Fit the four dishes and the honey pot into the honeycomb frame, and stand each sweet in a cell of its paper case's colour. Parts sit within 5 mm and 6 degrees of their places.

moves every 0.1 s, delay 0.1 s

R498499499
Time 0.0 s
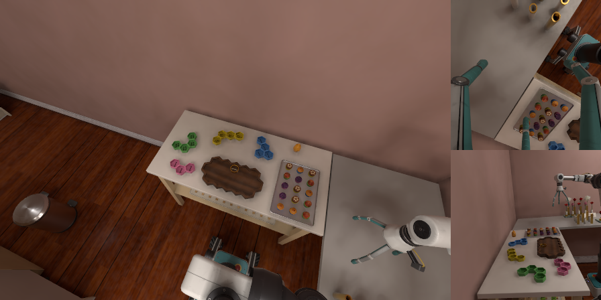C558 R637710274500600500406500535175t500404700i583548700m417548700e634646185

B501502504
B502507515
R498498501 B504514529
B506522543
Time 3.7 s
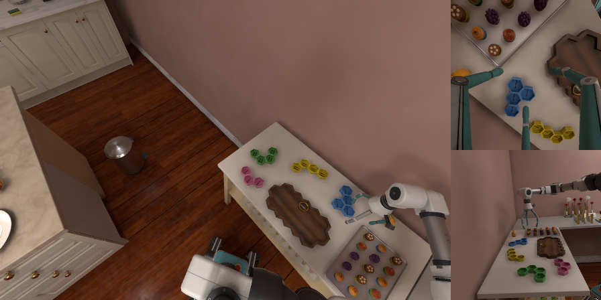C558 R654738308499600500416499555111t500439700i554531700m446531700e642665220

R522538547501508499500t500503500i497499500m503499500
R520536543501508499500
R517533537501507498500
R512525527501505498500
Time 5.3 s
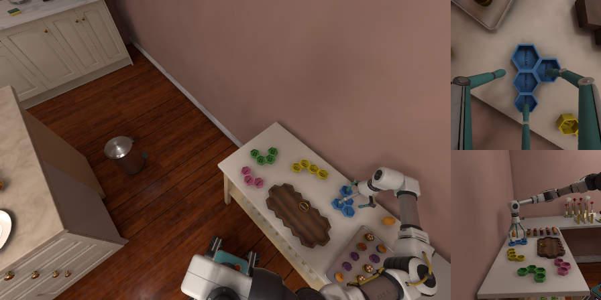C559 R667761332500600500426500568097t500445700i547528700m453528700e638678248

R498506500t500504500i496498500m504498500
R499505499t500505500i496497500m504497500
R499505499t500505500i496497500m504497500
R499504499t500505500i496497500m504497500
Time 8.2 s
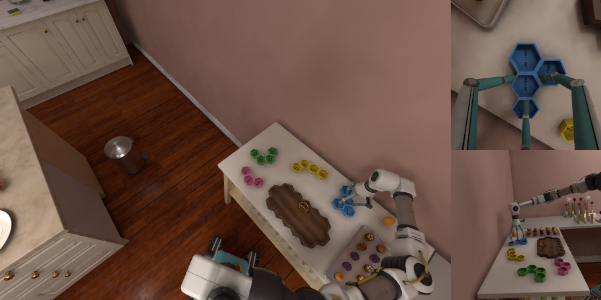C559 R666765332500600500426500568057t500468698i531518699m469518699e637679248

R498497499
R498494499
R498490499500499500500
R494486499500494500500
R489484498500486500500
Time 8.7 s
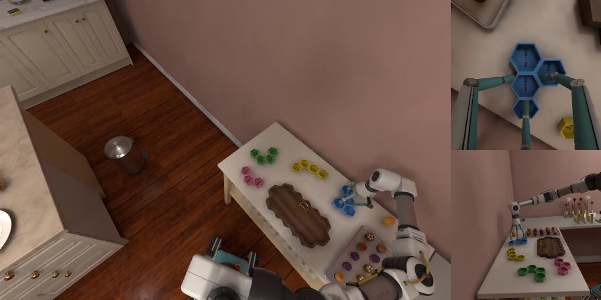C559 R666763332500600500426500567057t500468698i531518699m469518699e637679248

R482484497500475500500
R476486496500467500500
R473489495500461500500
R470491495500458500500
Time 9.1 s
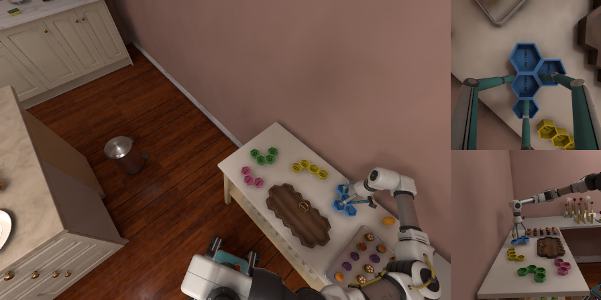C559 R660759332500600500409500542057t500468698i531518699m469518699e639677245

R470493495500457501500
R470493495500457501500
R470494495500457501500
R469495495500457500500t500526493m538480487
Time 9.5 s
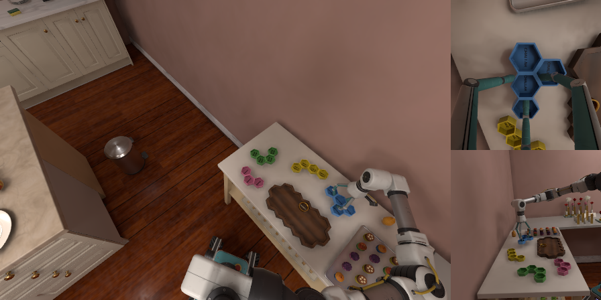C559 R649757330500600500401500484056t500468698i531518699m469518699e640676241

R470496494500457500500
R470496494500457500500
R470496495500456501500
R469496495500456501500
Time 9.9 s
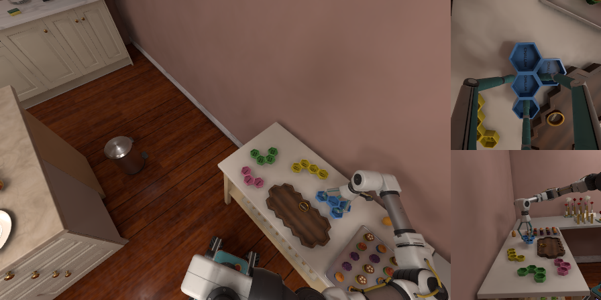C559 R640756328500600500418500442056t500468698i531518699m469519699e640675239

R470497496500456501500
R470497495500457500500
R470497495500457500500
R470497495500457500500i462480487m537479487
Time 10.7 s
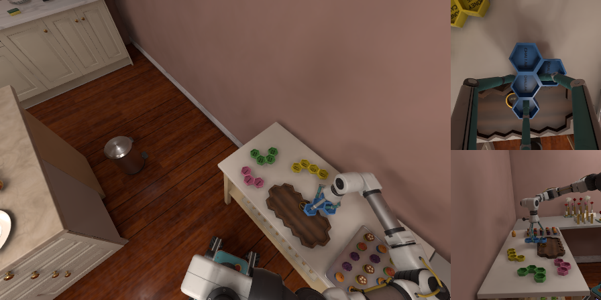C559 R618755325500600500517500402056t500468698i531519699m469519699e640674239

R470498495500457501500
R470498495500457500500
R470498496500457500500
R470497496500456500500
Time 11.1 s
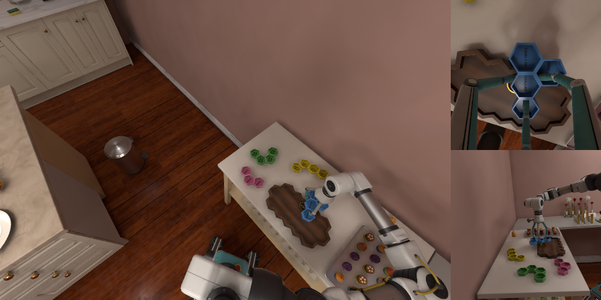C559 R610754324500600500560500420056t500468698i531519699m469519699e640675240

R470498495500457500500
R470498495500457500500
R470499494500457500500
R470499495500457500500
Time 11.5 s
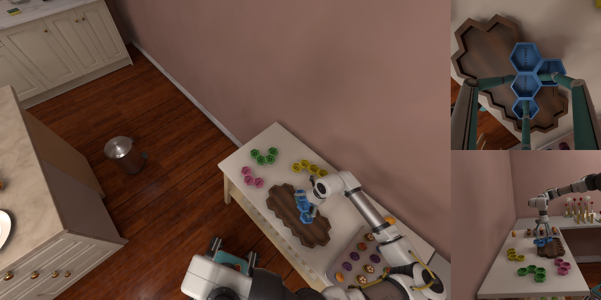C559 R600754322500600500592500461056t500468698i531519699m469519699e640675243

R473500496500461500500e498499508
R476500496500466500500
R482501497500475500500
R488501497500483501500
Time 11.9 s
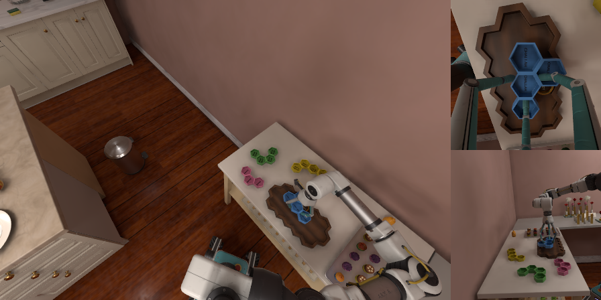C559 R591755321500600500600500506056t500468698i531519699m469519699e639676247

R494501498
hold
hold
hold
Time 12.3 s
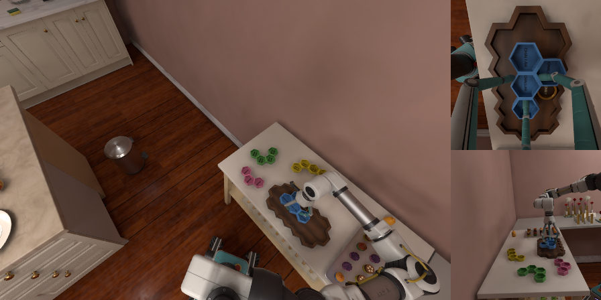C559 R589756321499600500599501516056t500468698i531519699m469519699e639676247

R499498500500500499500
hold
hold
R500499500501499499500
R500501500501499498500
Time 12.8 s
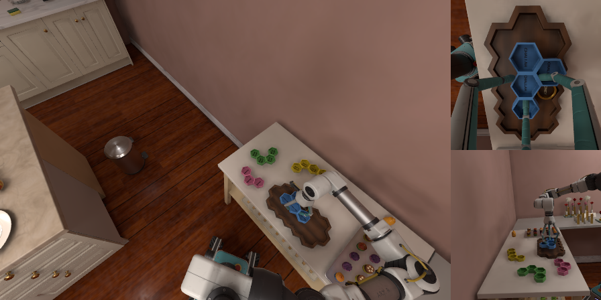C559 R589756321500600500599500517056t500468698i531519699m469519699e639676248

R500505500
R499508500
R499509500
R499508500
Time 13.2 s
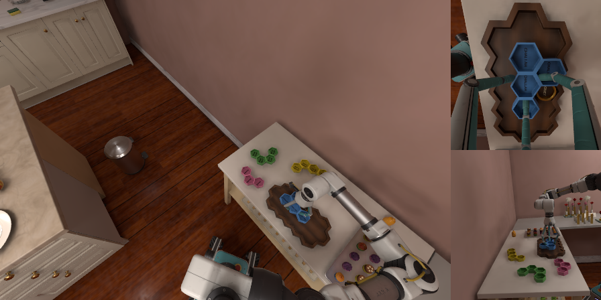C559 R590758321502600501598498517056t500468698i531519699m469519699e639677248

R500508500t500525493i462480486m538480486
R500507501
R500505501
R500503501
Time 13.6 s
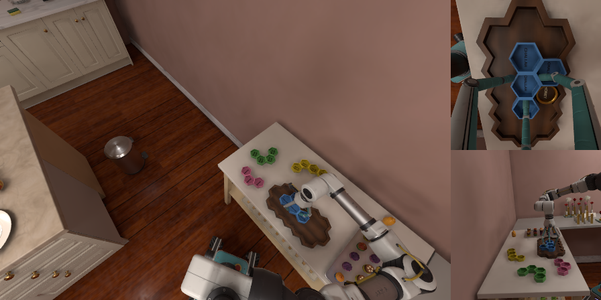C559 R590761321502600501598498517056t500468698i531519699m469519699e638678248

hold
R499499499
Rt500524494i463480487m538481487
hold
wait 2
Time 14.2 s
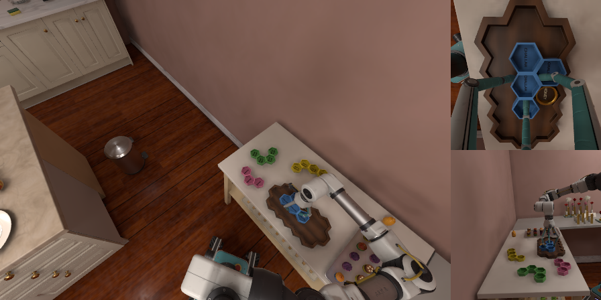C559 R590762322502600501598498517056t500468698i531519699m469519699e638679248

hold
R499500500
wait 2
Rt500517496i473486492m527486492
R499499500t500505499i492496498m508496498
Rt500499500i501500500m499500500
R499498499t500499500i501501500m499501500
R499496499t500498500i501501500m499501500
R499493499t500498500i502501500m499501500
R498486500500500501500t500492500i505503500m495503500
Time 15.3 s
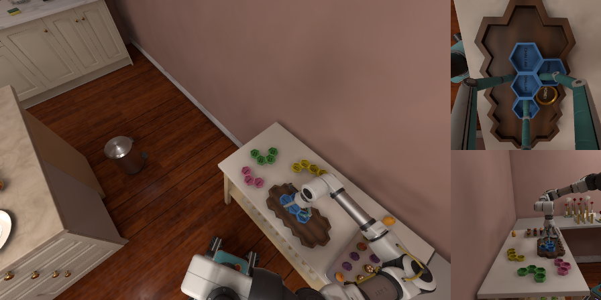C559 R590761322502600501598498517063t500465698i533520699m467521699e638678248

R498481500t500487501i510505500m490505500
R499480500499500501500t500487501
R499483499
Rt500496500
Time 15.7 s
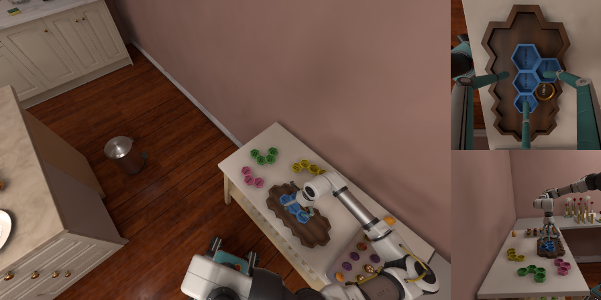C559 R590756322500600500598499517085t500452699i542525699m458525699e639677248

R499495499i501500500m499500500
hold
hold
hold
B501501497
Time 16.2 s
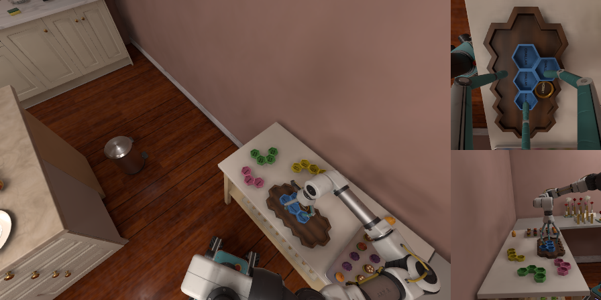C559 R590754322500600500598500517088t500450699i543525699m457525699e639676248

B505504487
B511509472
B518513457
B523516446
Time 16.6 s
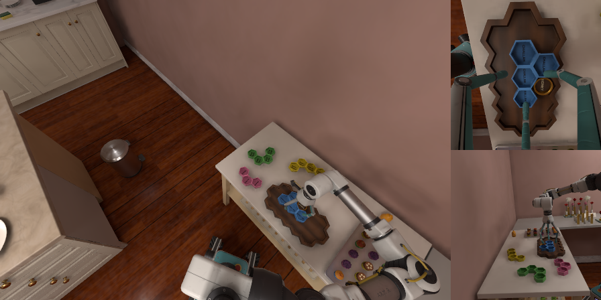C558 R590754322500600500598500517088t500450699i543525699m457525699e638676249

B526519437
B529520430
B530521427
B530520427
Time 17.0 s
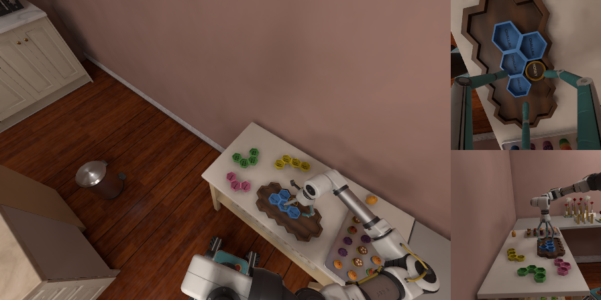C558 R590754322500600500598500517088t500450699i543525699m457525699e638676249

B529519431
B526518437
B522516447
B517512459
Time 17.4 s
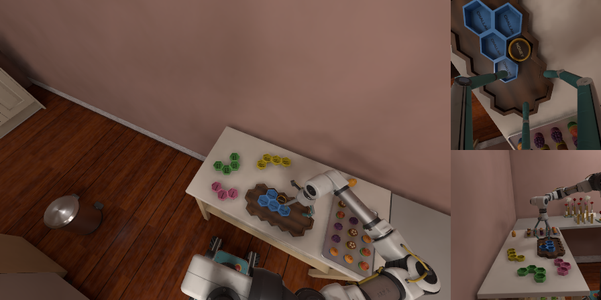C559 R591754321500600500598500517088t500450699i543525699m457525699e639676246

B511508472
B505504487
hold
hold
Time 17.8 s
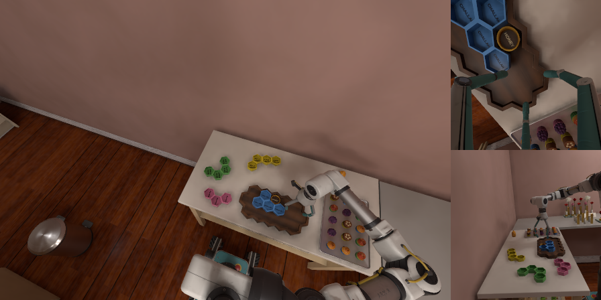C559 R591754321500600500598500517088t500450699i543525699m457525699e640676247

hold
hold
hold
R496499504500499500500
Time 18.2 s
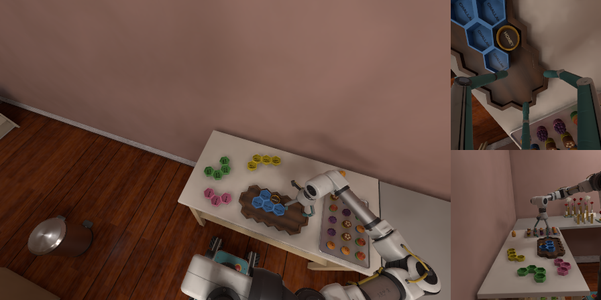C559 R591754321500600500598500517088t500450699i543525699m457525699e639676248

R493499509500497500500
R487500519500494500500
R482500529500491500500
R476501541500488500500
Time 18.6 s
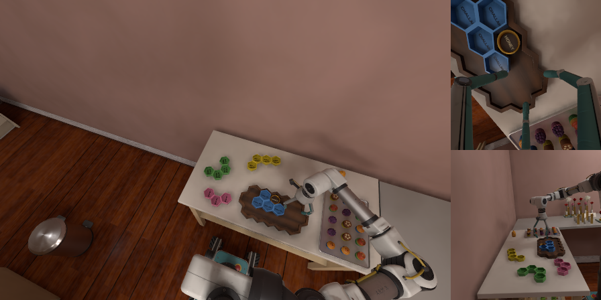C559 R588755325500600500598500521088t500450699i543525699m457525699e638677251

R471501550500486500500
R468501554500485499500
R467501556501484499500
R467501557501483500500
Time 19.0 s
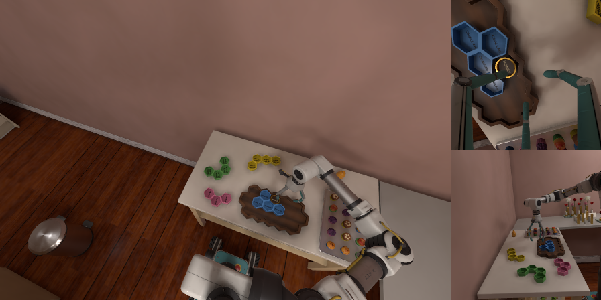C559 R580755340500600499593500536088t500450699i543525699m457525699e630680268

R467501557501483500500
R467501556501483500500
R467501556501484500500
R467502556501484500500
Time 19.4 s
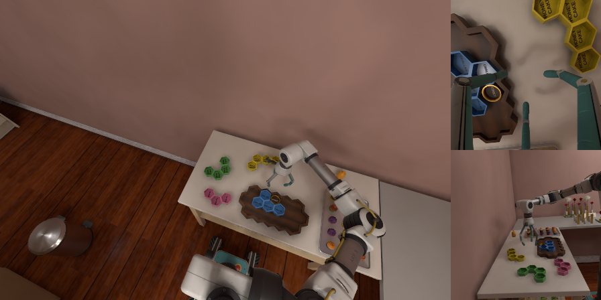C559 R569756360500600499584500554088t500450699i543525699m457525699e617680286

R468501557501484500500
R468502556501483500500
R468502554501484500500
R471503548502486500500
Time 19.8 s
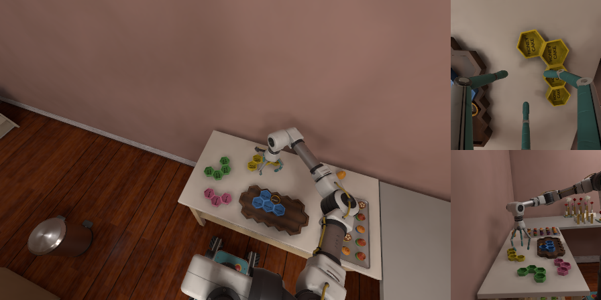C559 R558757380500600499572501570088t500450699i543525699m457525699e600679302

R476504540502488500500
R484504528501491499500
R490504518501494499500
R494502509
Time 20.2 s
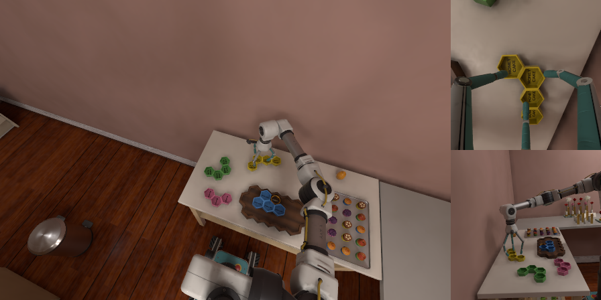C559 R550759395500600499560501580088t500450699i543525699m457525699e582677312

hold
hold
hold
hold
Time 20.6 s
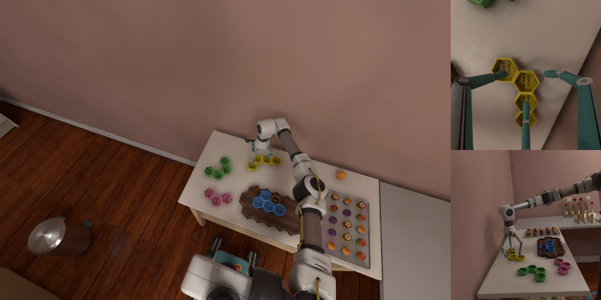C559 R549760398500600500558500581088t500450699i543525699m457525699e578676314

hold
hold
R500499498
hold
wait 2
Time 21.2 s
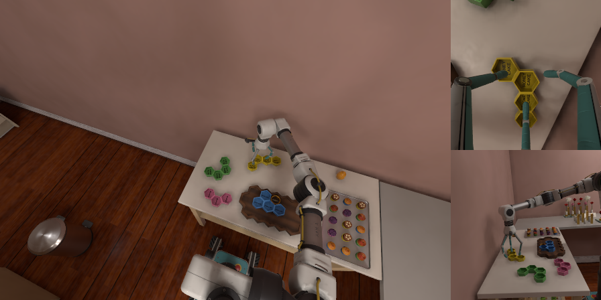C559 R549760397500600500558500581088t500450699i543525699m457525699e579676313

hold
R499503500t500505500i496497500m504497500
R499507500500501500500
R499510500t500505500i496498500m504497500
R499510500t500505500i496498500m504498500
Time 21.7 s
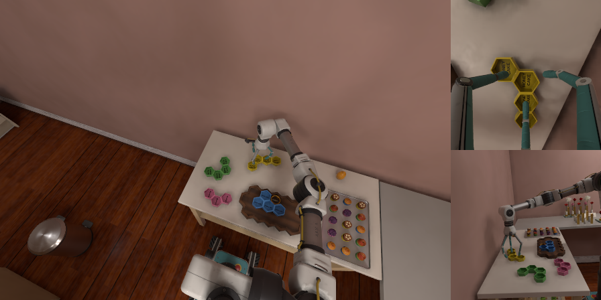C559 R549761398500600500558500581081t500453699i541523699m459523699e578677314

R499509500t500505500i496498500m504498500
R499507499t500505500i496498500m504498500
Rt500505500i496498500m504498500
Rt500505500i496498500m504498500
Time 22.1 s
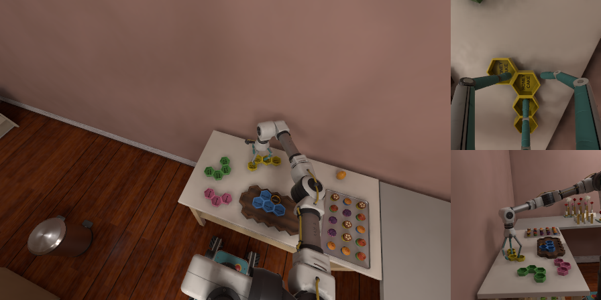C559 R549765398500600500559500581070t500459699i536521699m464521699e577678314

Rt500505500i496498500m504498500
Rt500505500i496497500m504498500
Rt500499500i496497500m500499500
Ri496497500
Rt500505499i495497499m506496499
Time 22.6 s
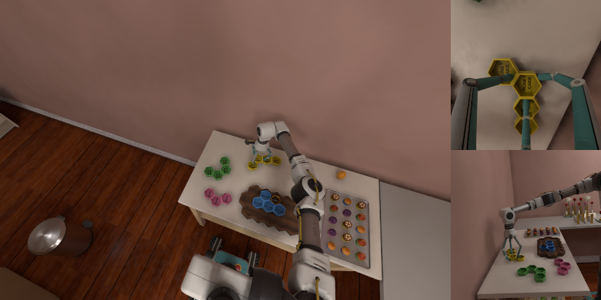C559 R549765398500600500559500581061t500463700i531517700m467520700e577679314

Rt500517496i482490495m520489495
Rt500528493i469483490m532482490
Rt500529492i465480487m536478488
Ri465479487m536478488
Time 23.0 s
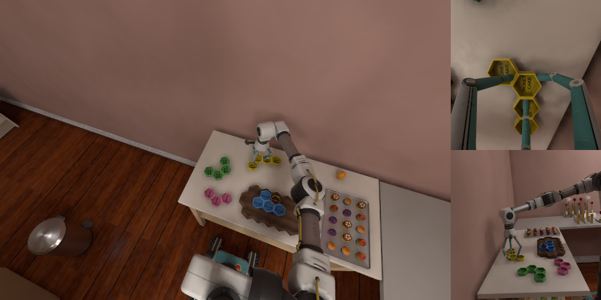C559 R549765398500600500559500581057t500466699i529517699m468519699e577679313

R499498499t500527493
R499495499
R499490498500501500500
R500482494500506500500
R502477487500513500500
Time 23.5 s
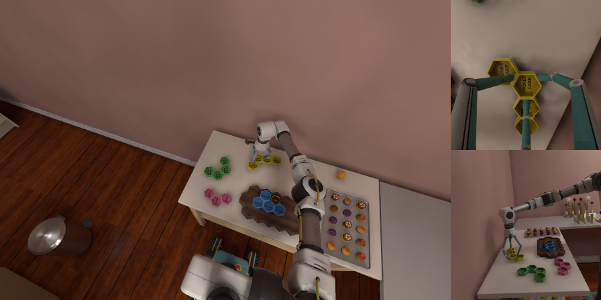C559 R549764397500600500559500580057t500466698i529517699m468519699e577678313

R506476476500523500500
R508479466500533500500
R510483459500540500500
R510487456500544500500
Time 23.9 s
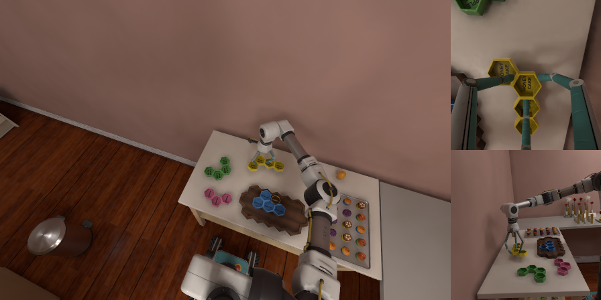C559 R552756389500600500580500560057t500466698i529517699m469519699e588677309

R510491455499546500500
R510493455499546500500e534511473
R510495455499546500500
R510496455499546500500i464480487
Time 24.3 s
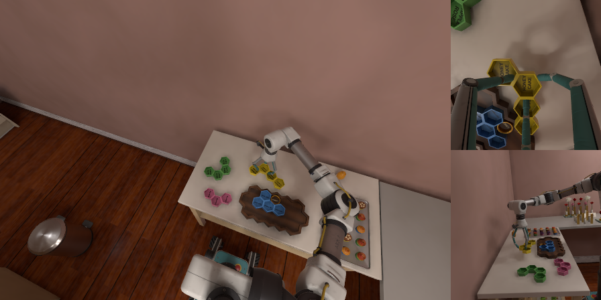C559 R555754374500600501600500509057t500466698i529517699m469519699e603679300

R510497455499546500500
R510497455499546500500
R510498455499546500500
R510497456499546500500
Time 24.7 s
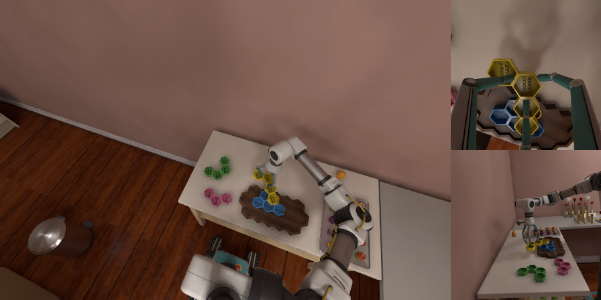C559 R559753359500600501589500455057t500466698i529517699m468519699e613683290

R510498455499546500500
R510497456499546500500
R510498455499546500500
R510497455499546500500
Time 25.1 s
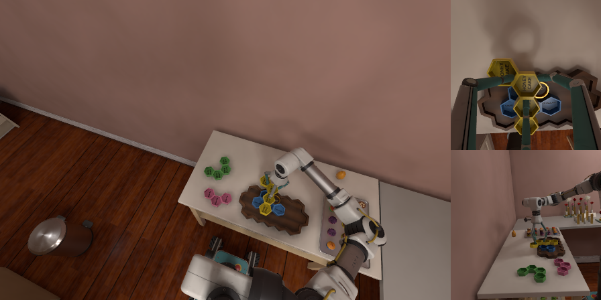C559 R563753343500600501552501415057t500466698i529517699m468519699e622686279

R510498455499546500500
R510498455499546500500
R510498456499546499500
R510498456499546499500m537479487
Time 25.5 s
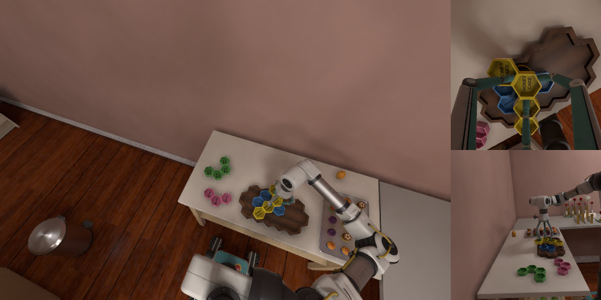C559 R567752328500600501499501400057t500466698i529517699m468519699e628688266

R510499456499546500500
R510499456500545500500
R509500459500541500500
R507501465500536500500
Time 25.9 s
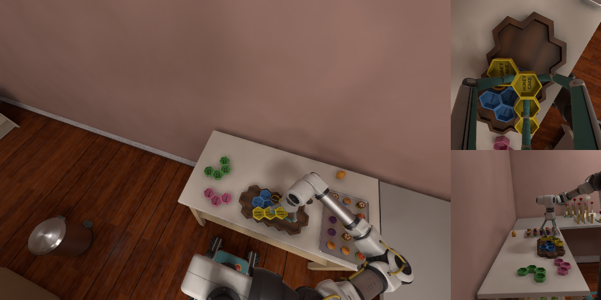C559 R571752313500600501447501415057t500466698i529517699m469520699e633689253

R505503475499526500500
R502503484499517500500
R500502492
hold
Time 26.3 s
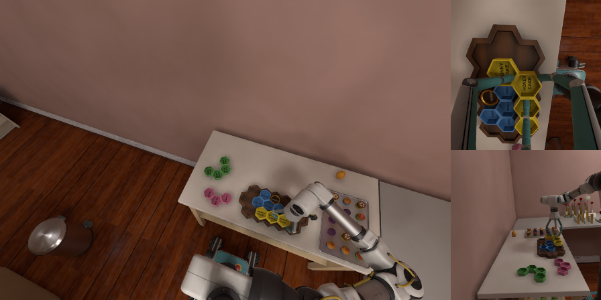C559 R573754305500600500424500435057t500466698i529517699m469520699e636688244

R499499499500501500500
hold
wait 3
R500499501500500501500
R500499502500499501500t500526493i464481486
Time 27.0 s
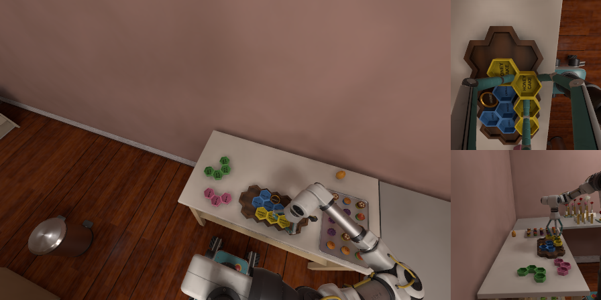C559 R573754304500600500423500436057t500466698i529517699m469520699e636689243

R500501502500499501500
R499502501
R499505501
R499506500
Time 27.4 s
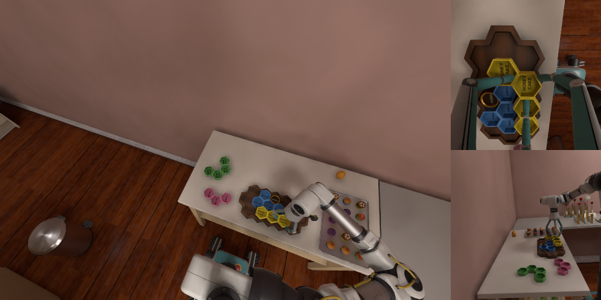C559 R573755305499600500423499436056t500466698i528517699m468519699e636689243

R499507501
R498506502
R498504503
R498502503
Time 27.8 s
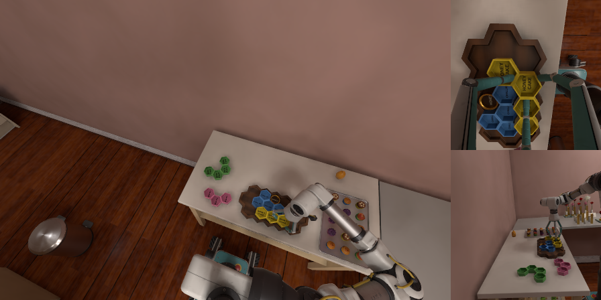C559 R573757305499600500424499436056t500466698i528517699m468519699e636690243

hold
R498500500
R498501499
R498503499
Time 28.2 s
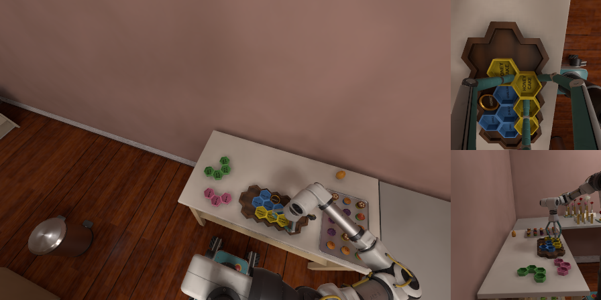C559 R573758306499600500423499436056t500466698i528517699m468519699e635690243

R498505499
R498506500
R498506500
R498504500
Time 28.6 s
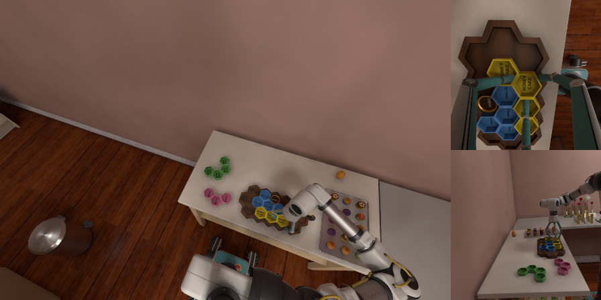C559 R573760306499600500423499436056t500466698i528517699m468519699e635691243

R499502499500501500500
hold
Rt500526494i465481488m537480488
hold
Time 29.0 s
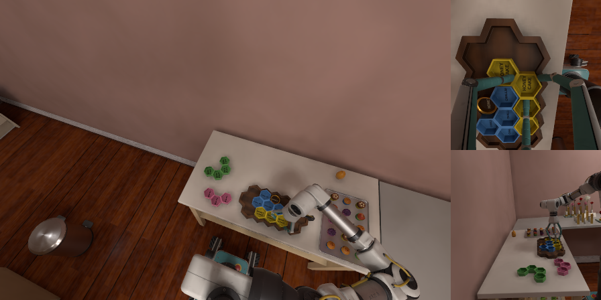C559 R573761306499600500423499436056t500466698i528517699m468519699e635691243

hold
Rt500513497i482490495m519490495
Rt500499500i499500500m500499500
R498498500i501500500m499500500
Rt500499500i501501500m499501500
R498494500t500499500i501501500m499501500
R498490500t500498500i502501500m498501500
R495485501501498500500t500490500i509505500m493503500
